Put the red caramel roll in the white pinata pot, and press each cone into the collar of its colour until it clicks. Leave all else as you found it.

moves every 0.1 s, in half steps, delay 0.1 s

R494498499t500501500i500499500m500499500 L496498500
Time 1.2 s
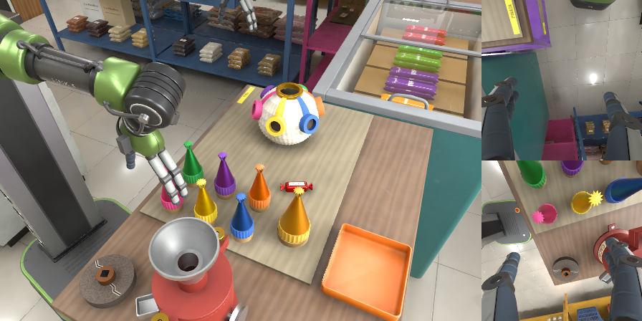C543 R453626373500600500579500438126t500425646i512574647m488574647e386544384 L493624566500600500421500561126t500575645i512426647m488426647e429567516

R492500497500510500500t500509500i500491500m500491500 L502510474499496490500
R487506491500526500500t500512500i500488500m500488500 L510528435496490478500
R481510484500540500500t500511500i500489500m500489500 L515542395493482465500
R476512478500548498500t500503500i500499500m500499500 L517546373492478459500
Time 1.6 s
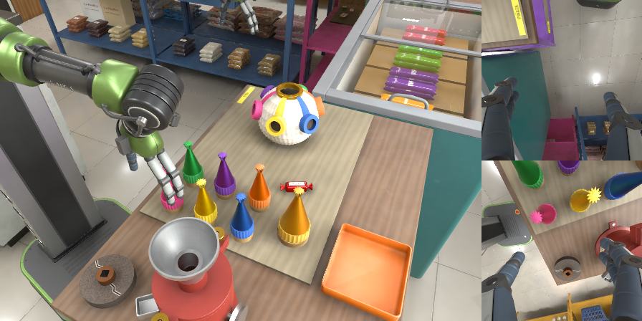C543 R452626373500600500574500433111t500435646i512563647m488563647e385545383 L495627561506600499420506559126t500575645i512426647m488426647e428568514

R472510475500552498500t500515502i500489502m500489502 L514542363490472457500
R470508477500552500500t500503500i500498500m500498500 L509536358488470459500
R468504479500552500500t500515501i500488501m500488501 L505528356485466463500
R468500479498552500500t500495498i500502498m500502498 L501522354483464466500
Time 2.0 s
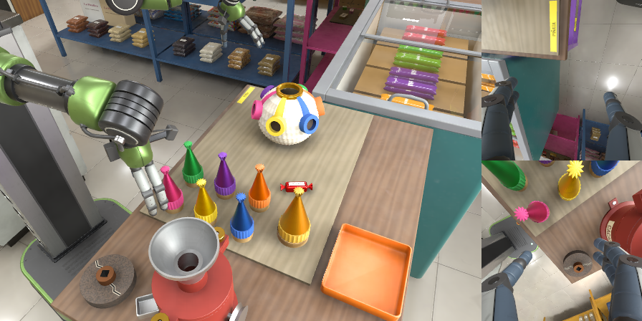C543 R449628369500600500552500415096t500444647i512557648m488557648e378553381 L498634539529596497415527546126t500575645i512426647m488426647e416577504

R464494479498552500500t500506500i500496500m500496500 L497514353481460470500
R460488478498554500500t500492499i500505499m500505499 L493506353480458472500
R458484476500552498500 L487498350480458476500
R454480476500552498500 L485492350478456480500
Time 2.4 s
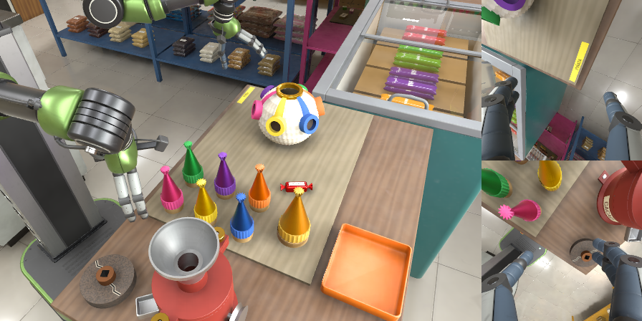C543 R443627366500600499525499403094t500444647i512556647m488556647e369562381 L499636516545589497414545524126t500575645i512426647m488426647e405582496

R452478476500552498500t500497499 L481486352477456486500
R452476476500552500500 L481482354477456490500
R452476476500552500500 L479478354476458494500
R452474476502552500500 L477474355476460498500
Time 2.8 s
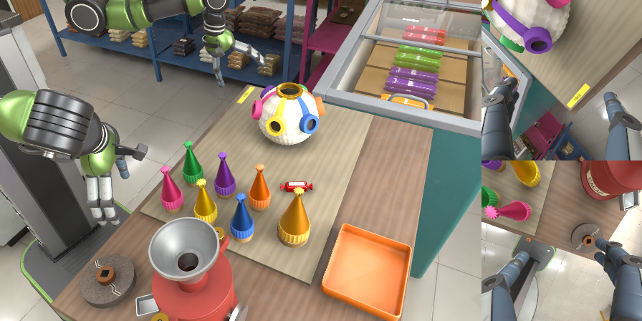C543 R436624362500600499497499400101t500440646i512558647m488558647e358570381 L496634492553585499415553497126t500575645i512426647m488426647e396584491

R450474475502552500500 L477470355478460502500
R450472475502552500500 L474466357478462504500
R448472475500552500500 L475462355479462506500
R448470475500554500500 L474462357479462508500
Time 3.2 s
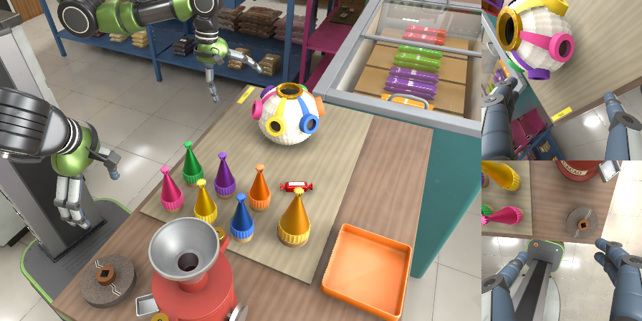C543 R429620358500600500468500405101t500440645i512558647m488558647e349575382 L493630469553585501419551472126t500575645i512426647m488426647e393585488

R448470475500552500500 L475460357479464508500
R450470475500552498500 L474458359479464510500
R450470475500552498500 L474458359479464510500
R452470478500552498500 L474456359479464512500
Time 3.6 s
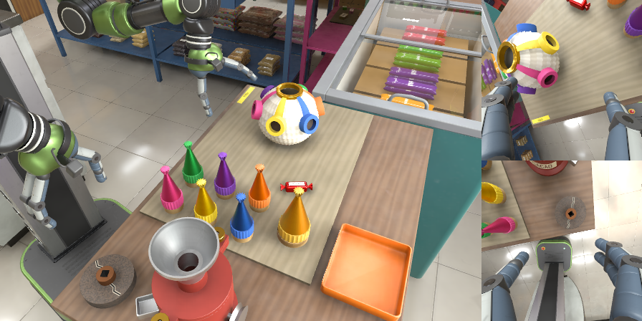C543 R421615354500600500443500418102t500440645i512558647m488558647e341579384 L489624446548587502424543451126t500575645i512426647m488426647e395584484

R459476482500542500500 L474456359479466512500
R473484490500526500500 L474454359481466512500
L476454361481466512500
R496498500500504500500 L476454361481466514500
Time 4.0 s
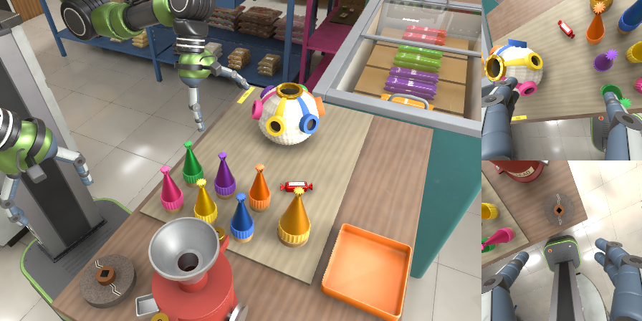C543 R415612351500600500426500432102t500440645i512558647m488558647e335581387 L485617424542591502433533433126t500575645i512426647m488426647e401582478

L476454361481466514500
L476452361481464512500
L476452361481464512500
L474452361481464512500
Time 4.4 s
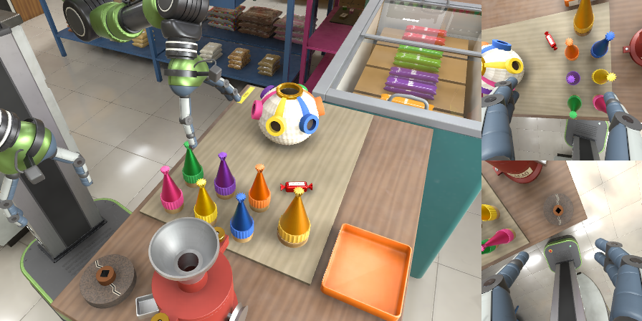C543 R415612351500600500426500433102t500440645i512558647m488558647e334581387 L482610401535594501446521418126t500575645i512426647m488426647e406579469

L476452361481466512500
L476452361481466512500
L478452362481466510500
L478452364481466510500
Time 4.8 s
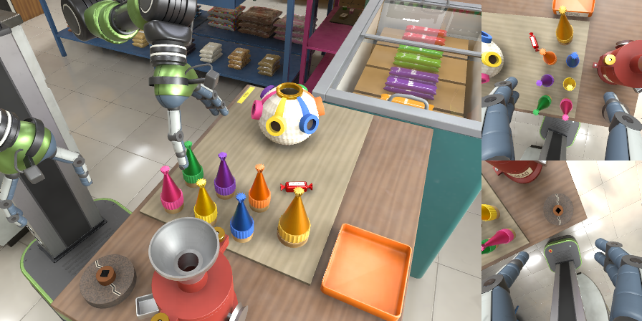C543 R415612351500600500426500433102t500440645i512558647m488558647e334581387 L478603379529596498462509408126t500575645i512426647m488426647e411574458

L480460390485472509500
L486474431
hold
L497494494496498500500
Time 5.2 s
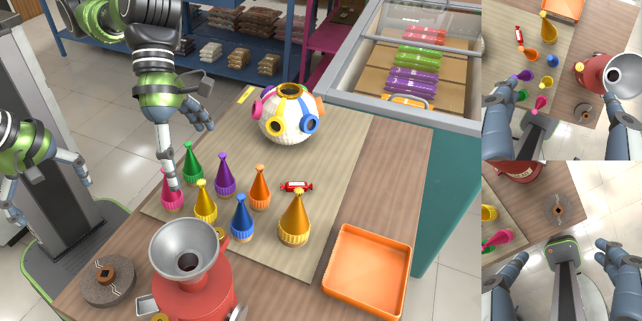C543 R415612350500600500426500433102t500440645i512558647m488558647e334581387 L476597362525597495475501403126t500575645i512426647m488426647e414568447

hold
hold
hold
hold
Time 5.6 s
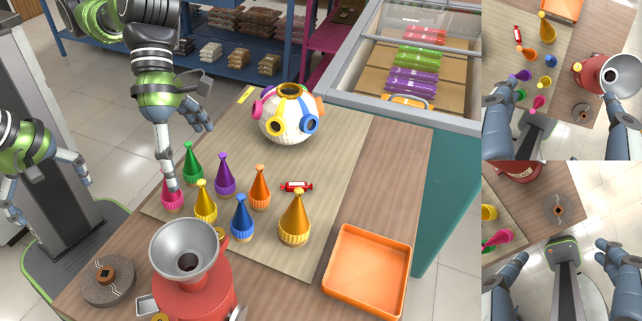C543 R415612351500600500426500433102t500440645i512558647m488558647e334581387 L476597362525597494476500403126t500575645i512426647m488426647e413568447

R498498502
L498496504
hold
hold
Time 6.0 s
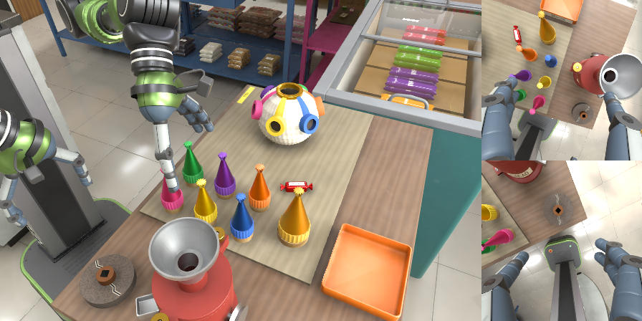C543 R415612351500600500426500433102t500440645i512558647m488558647e334581387 L476597361525597494476500403126t500575645i512426647m488426647e414568447

R498498502
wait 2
B501501501
B507507507
B517517517
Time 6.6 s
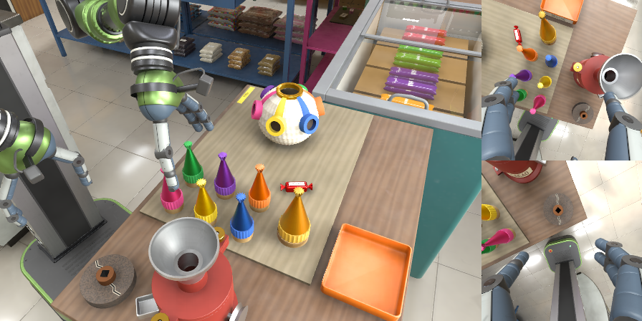C543 R415612351500600500426500433102t500440645i512558647m488558647e334581387 L476597362525597494476500403126t500575645i512426647m488426647e414568447

B528528529
B536537537
B540542542
B540543542
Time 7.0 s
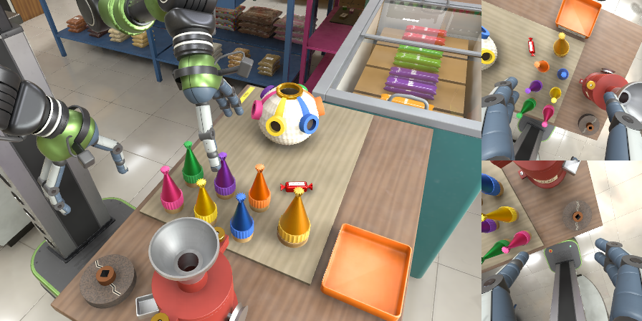C543 R436612359501600500431501428102t500440645i512558647m488558647e354581389 L495596374526596496483500401126t500575645i512426647m488426647e429567455

B537539539
B530532532
B520521522
L483492495 B508509510
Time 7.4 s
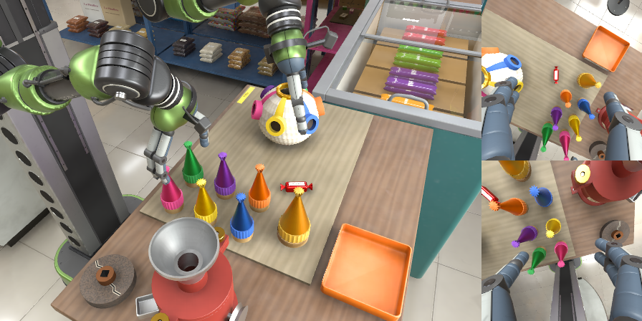C543 R472612377500600500439500420102t500440645i512558647m488558647e384581397 L530598399525597498494500400126t500575645i512426647m488426647e450568471

hold
R490498493
hold
hold
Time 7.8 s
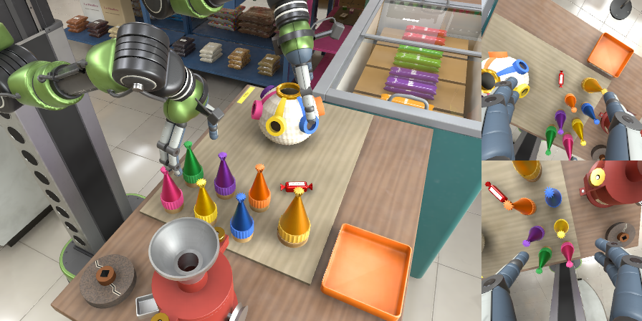C543 R474612379501600500441500419102t500440645i512558647m488558647e387581398 L531596402526597499496500400126t500575645i512426647m488426647e453568473

hold
hold
hold
hold
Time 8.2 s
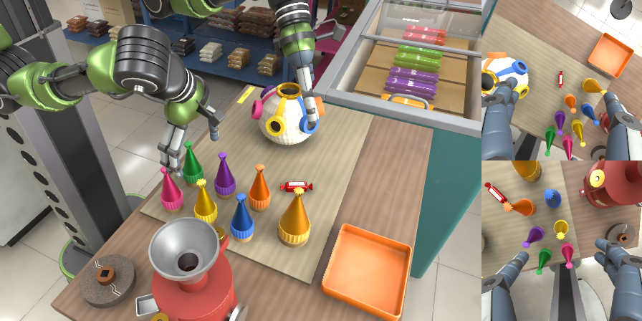C543 R475612379500600500441500419102t500440645i512558647m488558647e388581398 L532597402526597499496500400126t500575645i512426647m488426647e454568473

hold
hold
hold
hold
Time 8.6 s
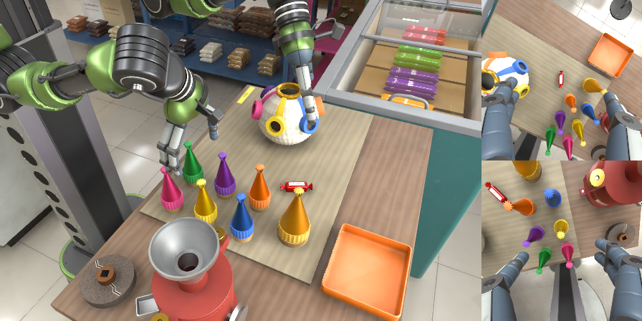C543 R474612379500600500441500419102t500440645i512558647m488558647e388581398 L531597402526597499496500400126t500575645i512426647m488426647e453568473

hold
R499502502 L499502504
R497514503e502516499 L497514503e502514499
R496530501e502532499 L496530501e502530499
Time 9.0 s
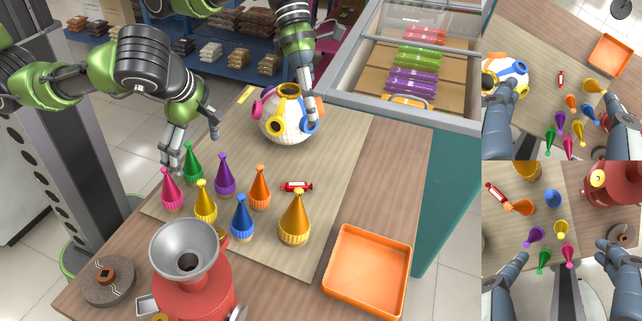C543 R475612379500600500441500419102t500440645i512558647m488558647e388581398 L532597402526597499496500400126t500575645i512426647m488426647e453568473

R496544501e502546499 L496542501e503544497
R498542501e505546497 L498542499e503544497
R499530502e505532497 L499530502e503530497
hold
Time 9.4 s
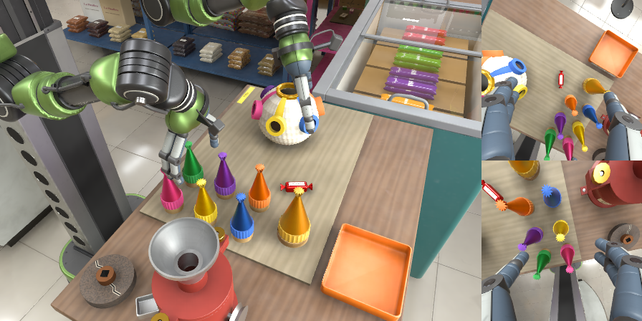C543 R474618379500600500441500419102t500440645i512558647m488558647e388587398 L532603402526597499496500400126t500575645i512426647m488426647e453573473

hold
hold
hold
hold
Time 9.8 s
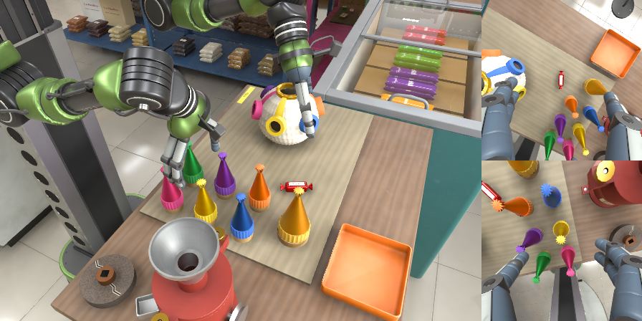C543 R475620379500600500441500419102t500440645i512558647m488558647e388589398 L532605402526597499496500400126t500575645i512426647m488426647e453576473

hold
L496540499t500494500i500506500m500506500
L494582500500498500500t500488500i500512500m500512500
L490620499t500488500i500512500m500512500
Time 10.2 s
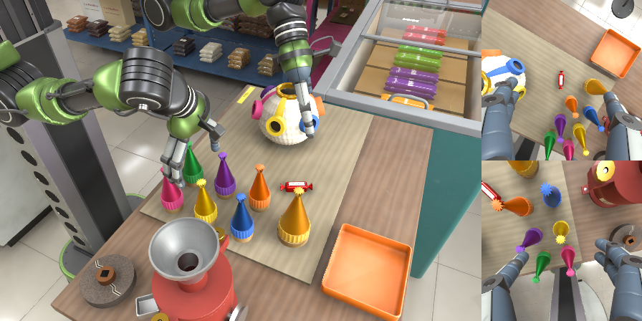C543 R475620379500600500441500419102t500440645i512558647m488558647e388589398 L532606402526597499496500400126t500574646i512427647m488427647e453576473

L489632501500496500500t500489500i500511500m500511500
L487636500t500489500i500511500m500511500
L487636500498496499500t500489500i500511500m500511500
L487636500t500492501i500505501m500505501
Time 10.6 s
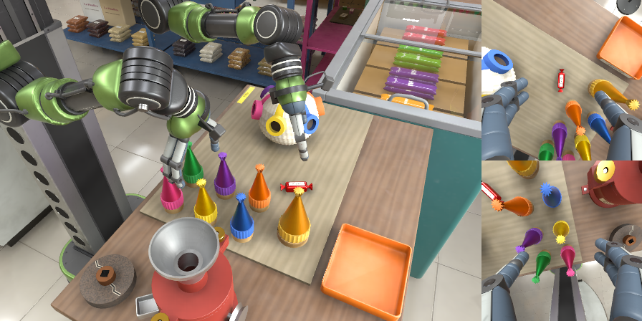C543 R474620379500600500441500419102t500440645i512558647m488558647e388589398 L531625402525597500498500400099t500559646i512443647m488443647e450578475

L487628502t500499500i500501500m500501500
L489592503500498500500t500495500i500504500m500504500
Lt500484499i500514500m500514500
Lt500500499i500500499m500500499
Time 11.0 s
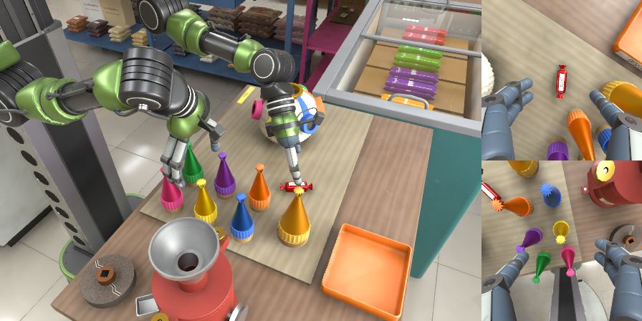C543 R475620379500600500441500419102t500440645i512558647m488558647e388589398 L529646402525597500499500400086t500552646i512449647m488449647e449579475

Lt500504499i500498499m500498499
L498500501
hold
Lt500501500i500499500m500499500
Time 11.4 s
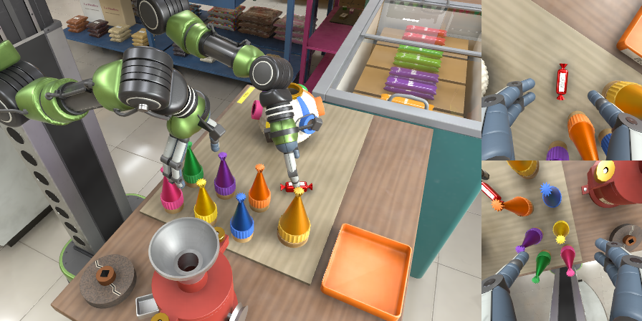C543 R474620379500600500441500419102t500440645i512558647m488558647e388589398 L529648402525597500500500400082t500550645i512451646m488451646e449579475

L498508501t500490500i500509500m500509500
L498526501t500487500i500513500m500513500
L498542501t500488500i500512500m500512500
L498552499t500488500i500512500m500512500
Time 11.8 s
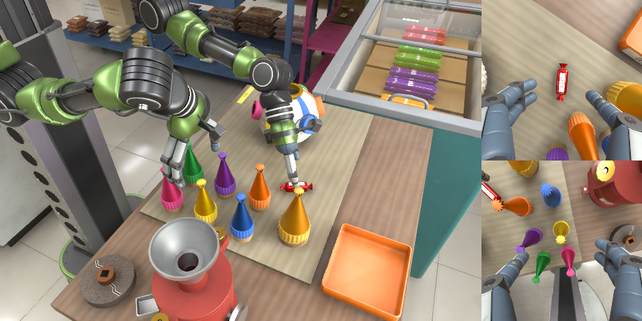C543 R474620379500600500441500419102t500440645i512558647m488558647e388589398 L528650402525597500500500400069t500543645i512457646m488457646e450578475

L498554499t500488500i500512500m500512500
L498554499t500488500i500512500m500512500
L498546501t500488500i500512500m500512500
L497534503t500488500i500512500m500512500
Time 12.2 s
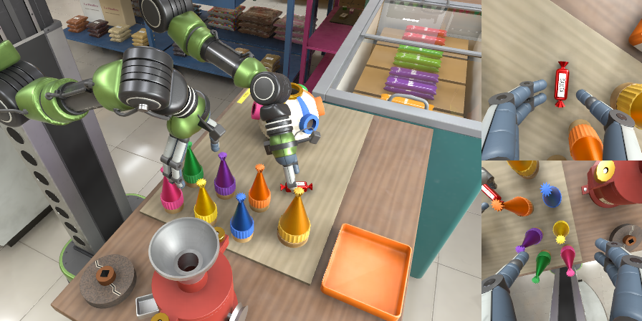C543 R475620379500600500441500419102t500440645i512558647m488558647e388589398 L529658401525597500500500400041t500529645i512471647m488471647e452576472

L497520503t500488500i500512500m500512500
Lt500498500i500501500m500501500
Lt500496498i500503499m500503499
Lt500492496i500506497m500506497
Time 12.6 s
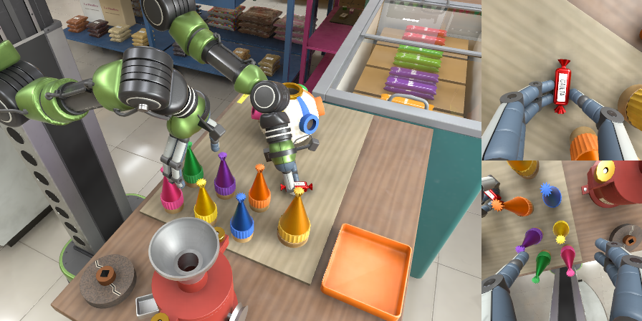C543 R474620379500600500441500419102t500440645i512558647m488558647e388589398 L528663401525597500500500400021t500519646i512481647m488481647e454575471

Lt500490496i500508497m500507498
Lt500490497m500508498
L498496501t500491497
L498488501
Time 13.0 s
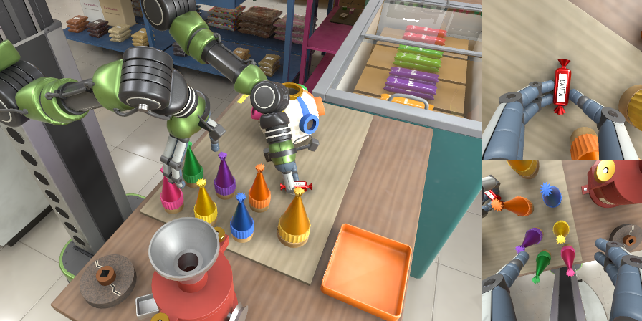C543 R474620379500600500441500419102t500440645i512558647m488558647e388589398 L528663401525597500500500400019t500518645i512481646m488481646e454574471

L498468501i500508498
L498440501
L497414511496496505500
R498498501 L496398528495490515500
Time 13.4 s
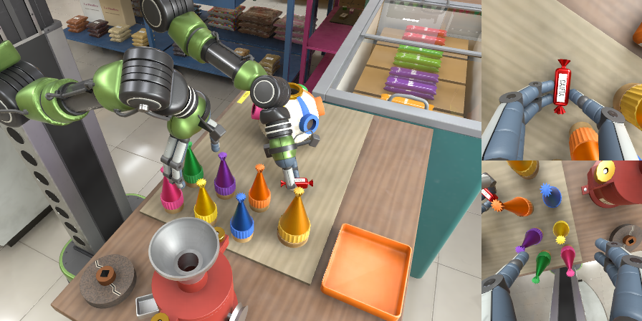C543 R475620379500600500441500419102t500440645i512558647m488558647e388589398 L528658401525597500500500400019t500518645i512481646m488481646e452576472

L496394549492482527500
L497398560489478536500
L500408569488476540500
L501418571487474542500
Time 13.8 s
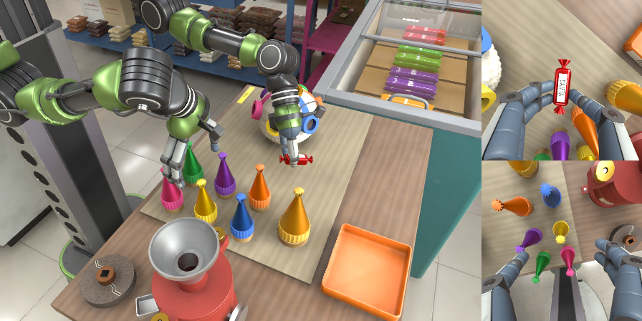C543 R474620379500600500441500419102t500440645i512558647m488558647e388589398 L528642408512599497509496400019t500518645i512481646m488481646e450580478

L501426573487474544500
L501432573487474544500
L501436573487476544500
L503440574487476544500
